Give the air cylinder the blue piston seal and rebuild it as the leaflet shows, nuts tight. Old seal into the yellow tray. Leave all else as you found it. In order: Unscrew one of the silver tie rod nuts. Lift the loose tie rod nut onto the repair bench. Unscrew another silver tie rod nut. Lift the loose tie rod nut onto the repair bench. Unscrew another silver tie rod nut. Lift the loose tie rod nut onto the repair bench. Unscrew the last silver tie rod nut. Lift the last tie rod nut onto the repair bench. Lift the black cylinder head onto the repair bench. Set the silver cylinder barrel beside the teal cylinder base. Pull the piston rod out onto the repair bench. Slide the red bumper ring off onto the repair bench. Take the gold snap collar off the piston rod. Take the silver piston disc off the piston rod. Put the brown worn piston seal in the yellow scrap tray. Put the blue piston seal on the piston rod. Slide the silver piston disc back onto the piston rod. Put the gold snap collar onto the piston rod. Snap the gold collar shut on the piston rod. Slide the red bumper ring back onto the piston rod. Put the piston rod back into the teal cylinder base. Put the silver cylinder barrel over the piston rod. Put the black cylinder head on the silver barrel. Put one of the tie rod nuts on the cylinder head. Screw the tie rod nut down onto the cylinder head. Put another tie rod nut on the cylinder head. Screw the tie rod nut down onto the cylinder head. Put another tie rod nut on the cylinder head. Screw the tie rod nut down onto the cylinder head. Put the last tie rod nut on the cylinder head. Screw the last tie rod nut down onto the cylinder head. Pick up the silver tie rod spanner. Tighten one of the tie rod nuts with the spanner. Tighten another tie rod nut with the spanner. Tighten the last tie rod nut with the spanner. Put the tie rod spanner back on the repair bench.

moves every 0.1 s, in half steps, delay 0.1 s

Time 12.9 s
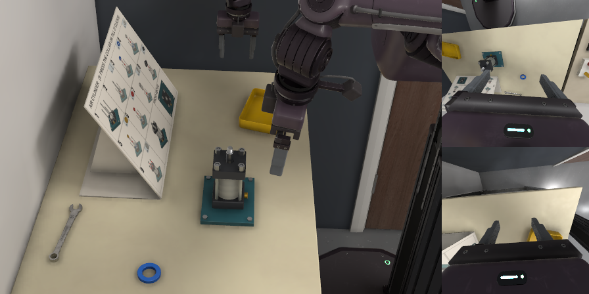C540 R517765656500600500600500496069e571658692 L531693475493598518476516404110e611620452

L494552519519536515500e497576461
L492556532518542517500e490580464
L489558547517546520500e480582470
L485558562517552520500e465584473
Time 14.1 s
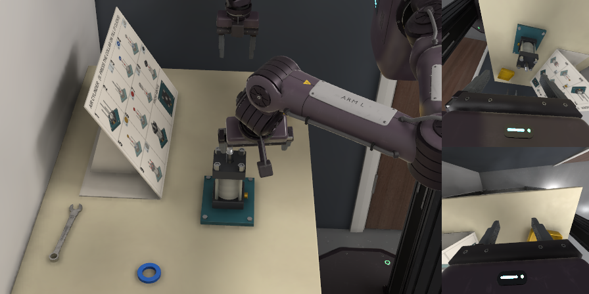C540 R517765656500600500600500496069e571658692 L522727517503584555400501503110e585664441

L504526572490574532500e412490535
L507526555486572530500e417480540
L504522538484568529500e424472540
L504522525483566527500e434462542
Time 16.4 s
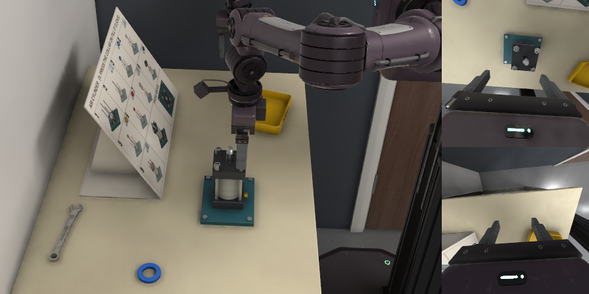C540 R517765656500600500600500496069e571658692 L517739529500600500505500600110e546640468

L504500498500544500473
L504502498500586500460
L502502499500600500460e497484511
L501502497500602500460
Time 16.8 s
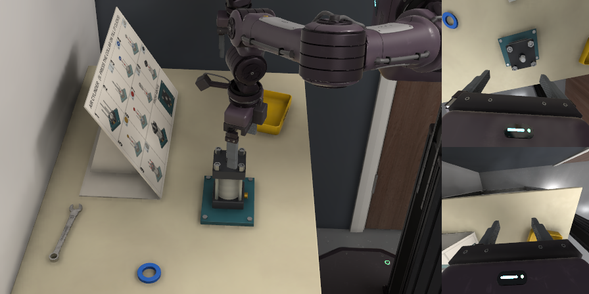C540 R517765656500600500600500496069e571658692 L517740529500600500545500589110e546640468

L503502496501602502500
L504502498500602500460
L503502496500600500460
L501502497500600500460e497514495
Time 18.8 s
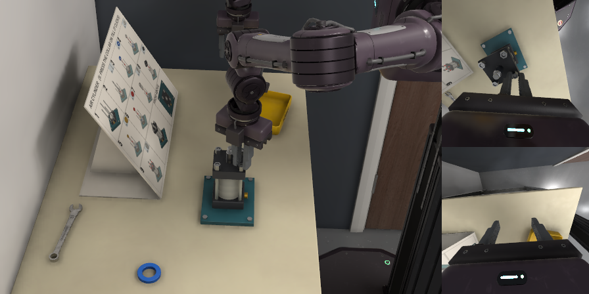C540 R517765656500600500600500496069e571658692 L517750528500600500584500446021e544643470

L500492500
hold
hold
hold
L504508498
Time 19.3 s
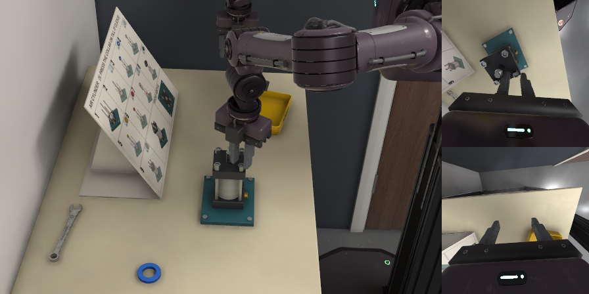C540 R517765656500600500600500496069e571658692 L517749528500600500584500446022e544643470

L504516498
L504516498
L503510496
hold
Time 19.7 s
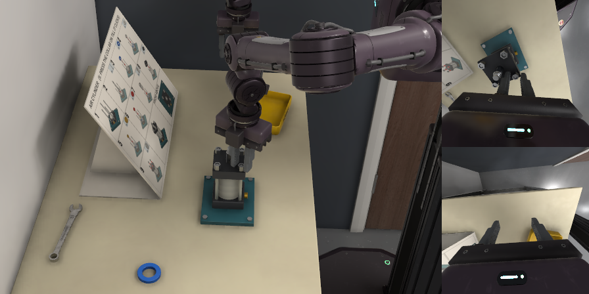C540 R517765656500600500600500496069e571658692 L517752528500600500584500446022e543644470

hold
L503498501500500500478
hold
hold
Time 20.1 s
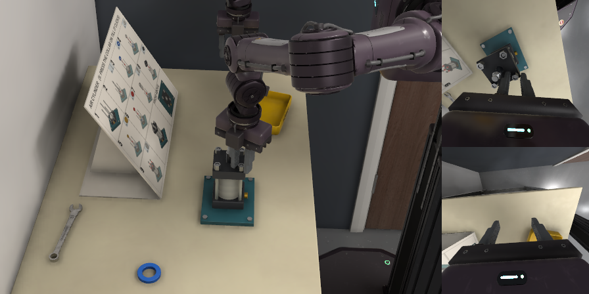C540 R517765656500600500600500496069e571658692 L517753528500600500584500446022e543645470

hold
hold
hold
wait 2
L504500498500450500500
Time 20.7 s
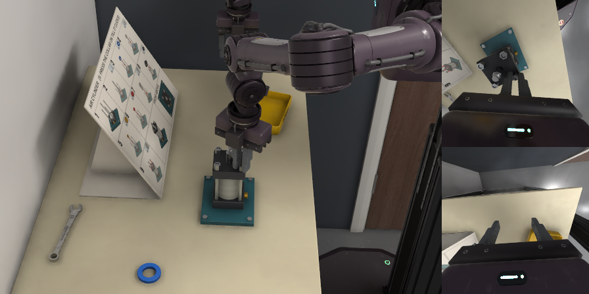C540 R517765656500600500600500496069e571658692 L517753528500600500584500446012e543645470

L504500498500400500500
L504500498502384499500
L502500499502382499500e500518496
L502500499500382500500
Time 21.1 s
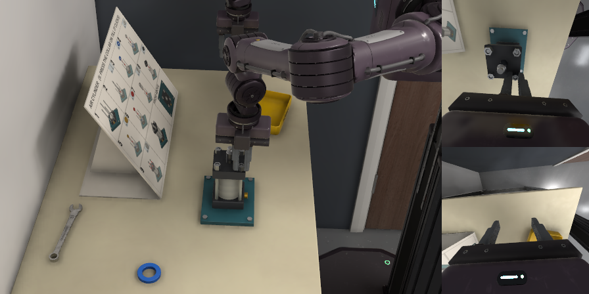C540 R517765656500600500600500496069e571658692 L517753528500600500600500503012e544648468

L502500499500384500500
L502500499500384500500
L502500499500382500500e499514498
L502500499500382500500
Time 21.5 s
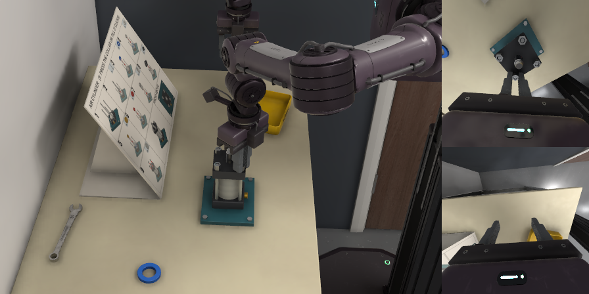C540 R517765656500600500600500496069e571658692 L517753528500600500560500580012e544652467

L502500499500384500500
L502500499500384500500
L502500499500382500500e502512495
L501500497500382500500
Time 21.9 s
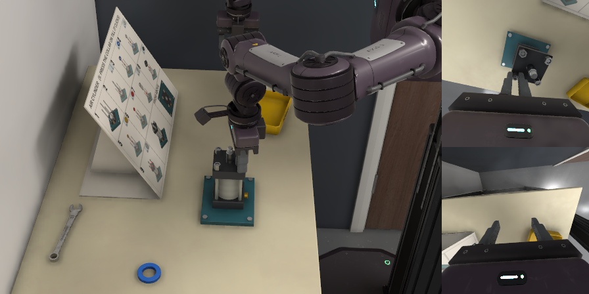C540 R517765656500600500600500496069e571658692 L517753528500600500475500597012e545656466

L501500497500384500500
L501500497500382500500e499508498
Re491492496 L502500499500382500500e497492504
L502500499500384500500
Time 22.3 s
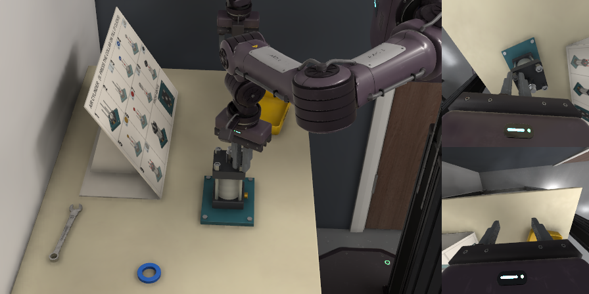C540 R517764657500600500600500495069e571658692 L517753528500600500409500540012e545658465

L504500498500384500500e501510497
L504500498500382500500e497494504
L504500498500382500500e495490507
Re497508499 L504500498500384500500
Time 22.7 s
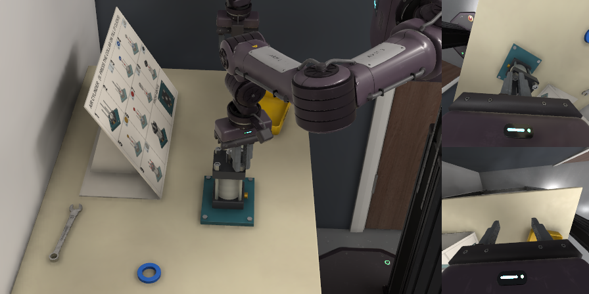C540 R517764656500600500600500496069e571657692 L517752528500600500411500453012e545658465

L504498498500384500500
L504498498500384500500e501516497
L504498498500390500510
L504500498500432500508
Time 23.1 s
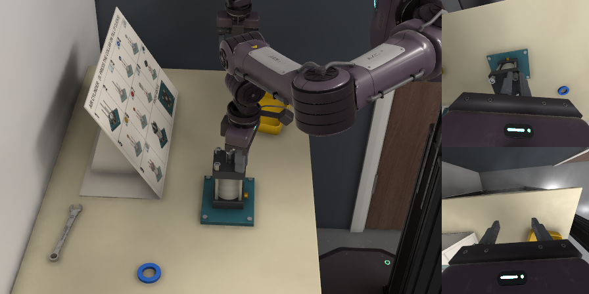C540 R517765656500600500600500496069e571658692 L517752528500600500481500402012e545660465

hold
hold
L502498499501508502500
L500498500500546500500e495488503
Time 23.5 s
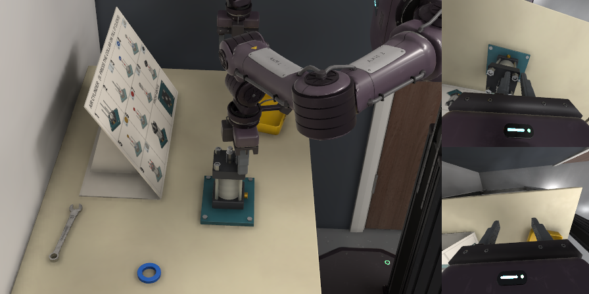C540 R517765656500600500600500496069e571658692 L517753528500600500511500401022e546661465

L502498499500588500500
L502498499500606500500
L502500499500608500500e496486505
L501500497500608500500
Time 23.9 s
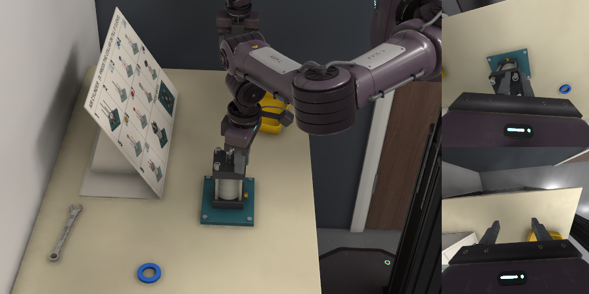C540 R517765656500600500600500496069e571658692 L517752528500600500457500410020e545659465

L502498499500608500500
L502498499500610500500e495484507
L502498499500610500500
L502498499501608502500
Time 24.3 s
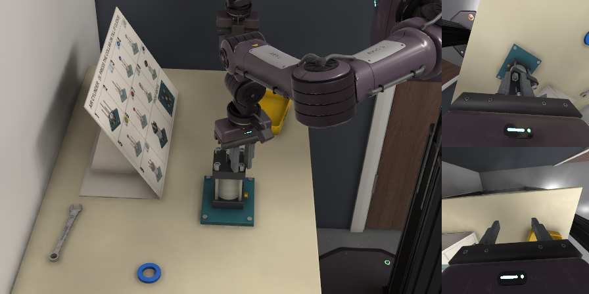C540 R517765656500600500600500496069e571658692 L517753528500600500404500472020e545656466

L504500498501608502500e496484509
L502498499500610500500
L502498499500610500500
L502500499501608502500
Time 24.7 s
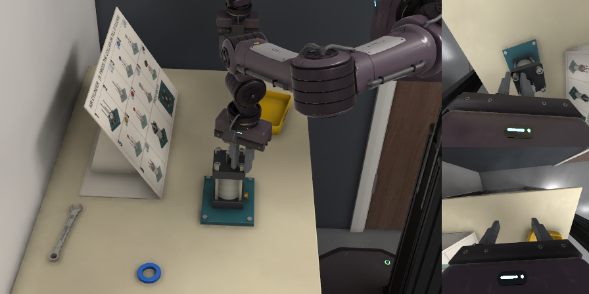C540 R517764656500600500600500496069e571658692 L517752528500600500415500553020e544652467

L502500499499608503500e496480509
L502498499498610501500
L504498498500610500500
L504500498500608500500
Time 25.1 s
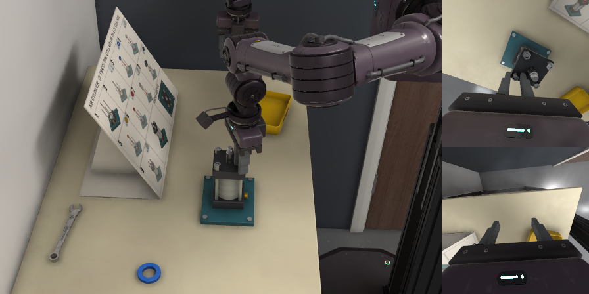C540 R517765656500600500600500496069e571658692 L517752528500600500482500598020e544648468

L502498499500608500500e495478512
L502498499500610500500e497490506
L502498499500602500480
L504500498500562500500
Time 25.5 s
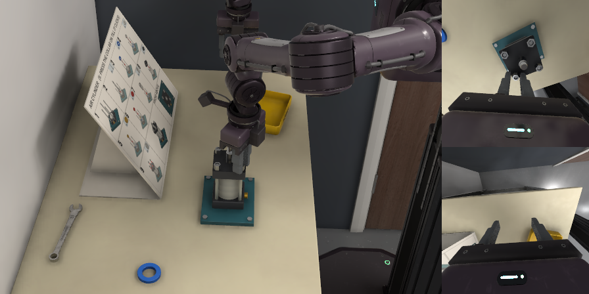C540 R517764656500600500600500496069e571658692 L517752528500600500561500579020e543645470

hold
hold
L502500499500500500500
hold
hold
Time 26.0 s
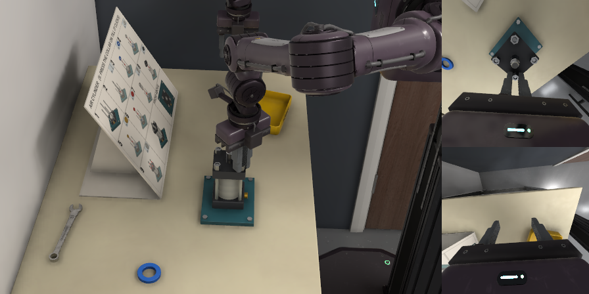C540 R517765656500600500600500496069e571658692 L517752528500600500581500559012e543645470

hold
L502500499500454500500
L502498499500406500500
L502498499500390500500
L502498499500390500500
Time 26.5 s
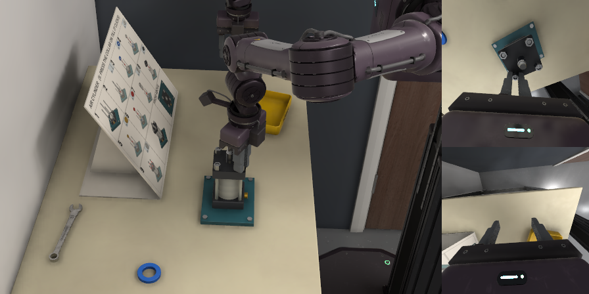C540 R517765656500600500600500496069e571658692 L517752528500600500546500589012e544647469

L502498499500392500500
L502498499500392500500e500514496
L501498497500390500500
L501498497500390500500
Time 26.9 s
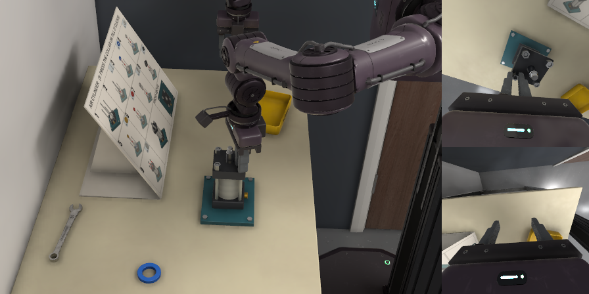C540 R517764656500600500600500496069e571658692 L517752528500600500465500594012e544652467

L501498497500390500500e502514495
L501498497500390500500
L501498497500390500500
L501498497500392500500e498508501
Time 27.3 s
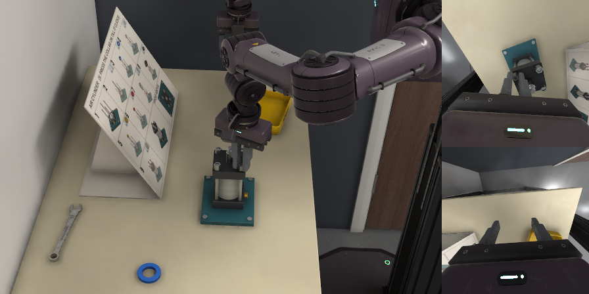C540 R517765656500600500600500496069e571658692 L517752528500600500407500536012e545655466

L503498496500392500500
L503498496500390500500
L504498498500390500500e500504500
L504498498500390500500e497494504
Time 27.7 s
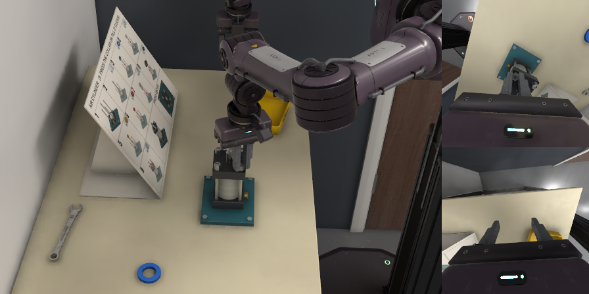C540 R517765657500600500600500496069e571657692 L517752528500600500411500455012e545658465

L504498498500392500500
L504498498500392500500e498504501
L504498498500390500500
L504498498500398500510
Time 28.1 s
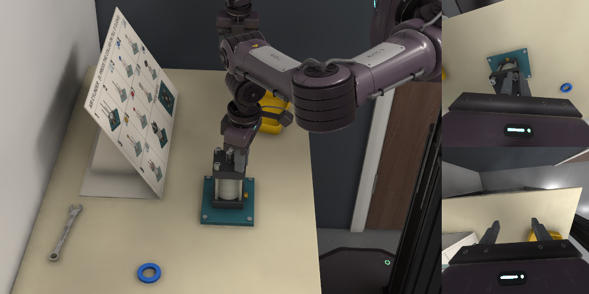C540 R517764656500600500600500496069e571658692 L517752528500600500474500403012e545658465

L504498498500438500508
L504498498500478500500
hold
hold
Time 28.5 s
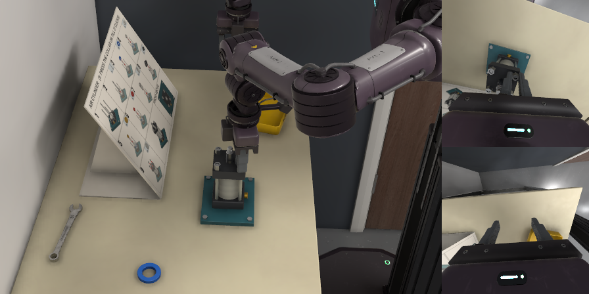C540 R517765656500600500600500496069e571658692 L517752528500600500513500401020e545660465

L502500499
L502500499500510500500
L502500499500550500500
L502498499500592500500e495486507
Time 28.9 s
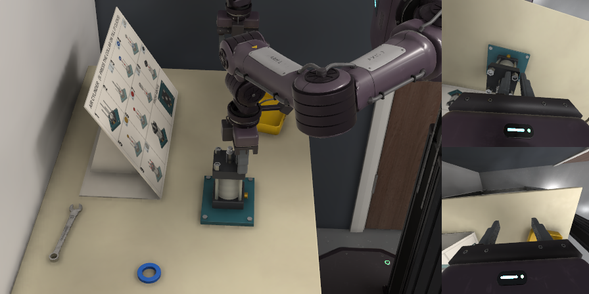C540 R517765656500600500600500496069e571658692 L517752528500600500505500400020e545660465

L502498499500610500500
L502498499500612500500
L502500499500614500500e496482505
L502500499500614500500
